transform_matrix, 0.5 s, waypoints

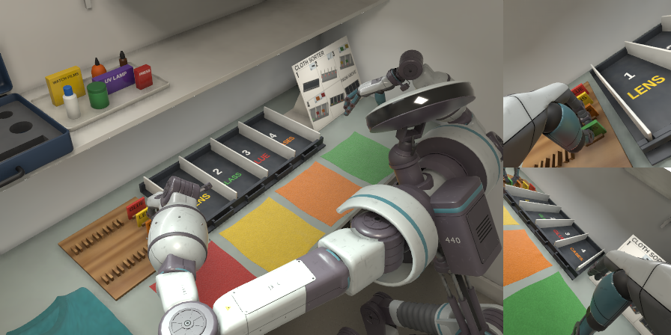R 522 -446 175, 0 -1 -100, 92 39 0, 119, tips 21 -14 152, 30 130 154, 6 130 155. L 692 391 59, 1 0 -100, -100 -4 -1, 2, tips 22 -46 152, 30 -69 154, 5 -70 154. Base. Camera -192 963 1131, 53 -57 -63, -72 -69 2
right matrix: -0.387 0.922 -0.002 0.522 0.922 0.387 -0.006 -0.446 -0.005 -0.004 -1.000 0.175; gripper: 0.119; thumb: 0.021 -0.014 0.152; index: 0.030 0.130 0.154; middle: 0.006 0.130 0.155
left matrix: 0.040 -0.999 0.007 0.692 -0.999 -0.040 -0.002 0.391 0.002 -0.007 -1.000 0.059; gripper: 0.002; thumb: 0.022 -0.046 0.152; index: 0.030 -0.069 0.154; middle: 0.005 -0.070 0.154
base: 0.000 0.000 0.000

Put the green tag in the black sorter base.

right matrix: -0.387 0.922 -0.001 0.522 0.922 0.387 -0.006 -0.447 -0.005 -0.004 -1.000 0.176
left matrix: 0.040 -0.999 0.007 0.690 -0.999 -0.040 -0.002 0.391 0.002 -0.007 -1.000 0.072; gripper: 0.000; thumb: 0.024 -0.069 0.143; index: 0.029 -0.053 0.148; middle: 0.006 -0.063 0.151
